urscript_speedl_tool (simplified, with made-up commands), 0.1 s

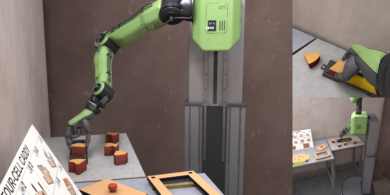R -259 415 1338, 4 97 -26, -99 0 -16, 27, tips 15 18 124, 15 76 126, 6 45 63, -10 43 56. Base. Camera 474, 0 17 98, 100 1 0

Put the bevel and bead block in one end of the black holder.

speedl(in_tool([-0.001, -0.008, 0.036, 0.00, 0.00, 0.00]), a=5)
rq_move(224)
set_thumb([0.000, 0.000, 0.000])
set_index([0.000, 0.000, 0.000])
set_middle([0.000, 0.000, 0.000])
set_ring([0.000, 0.000, 0.000])
set_base([0.000, 0.000, 0.00])
